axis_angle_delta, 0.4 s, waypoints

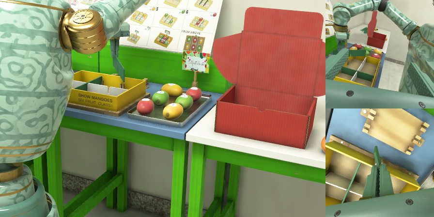R 566 -145 923, 5 1 -100, 53 -85 2, 3. L 346 196 1117, 1 -100 -7, -100 -1 0, 110. Base. Camera -1081 -784 1334, 91 24 -34, 27 -96 4

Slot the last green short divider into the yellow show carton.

right position: -4.8 -2.8 -0.1; rotation: 0.04 0.00 -1.00 25.5; gripper: 0.0
left position: 0.0 0.0 0.0
